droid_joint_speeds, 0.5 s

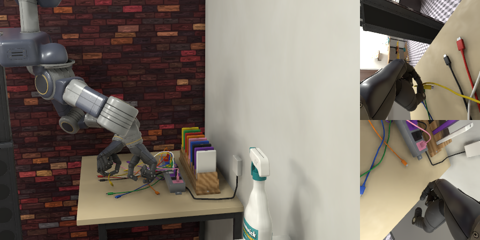R joints 59 76 -120 120 40 -81 65, 337 -243 92, -34 -30 -89, 93 0 -36, 10, tips 18 29 106, 18 65 108, 6 43 74, -10 40 66, -21 39 60. L joints 30 29 -78 86 76 -96 -139, 277 -30 44, 1 -54 -84, 100 2 0, 0, tips 18 -39 106, 19 -49 107, 7 -45 63, -10 -43 56, -22 -42 50. Torso joints 644. Base. Camera -72 -1752 739, 34 91 -26, 94 -35 -1

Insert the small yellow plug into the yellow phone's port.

[0.00, 0.00, 0.00, 0.00, 0.00, 0.00, 0.00, 0.90, 0.000, 0.000, 0.000, 0.000, 0.000, 0.000, 0.000, 0.000, 0.000, 0.000, 0.000, 0.000, 0.000, 0.000, 0.000, -0.22, 0.18, 0.00, -0.19, -0.02, -0.01, 0.19, 1.00, 0.000, 0.000, 0.000, 0.000, 0.000, 0.000, 0.000, 0.000, 0.000, 0.000, 0.000, 0.000, 0.000, 0.000, 0.000, 0.001, 0.000, 0.000, 0.000]
